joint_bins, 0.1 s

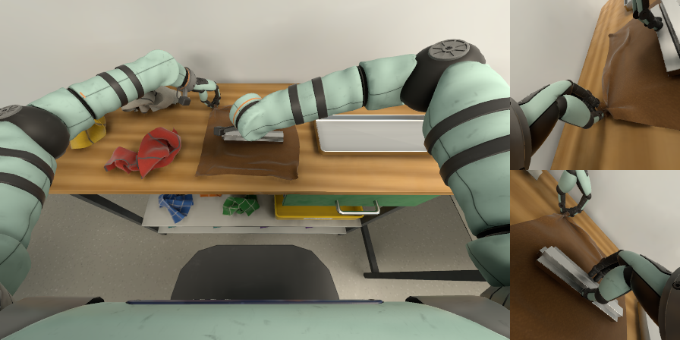R joints 93 29 -95 99 73 -91 135, 504 7 881, 2 0 -100, 99 -10 2, 24, tips 13 21 105, 18 57 106, 3 58 106. L joints 70 44 -65 66 105 -52 -9, 631 142 867, 2 -2 -100, -63 78 -3, 0, tips 13 -37 102, 19 -47 105, 4 -45 103. Torso joints 248. Base. Head 0 55. Camera 127 1 1354, 47 0 -88, 0 -100 0

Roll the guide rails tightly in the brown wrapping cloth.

128 128 128 128 128 128 128 77 128 127 128 128 128 128 128 128 128 128 128 128 128 128 128 128 0 128 128 128 128 128 128 128 128 128 128 128 128 128 128 128
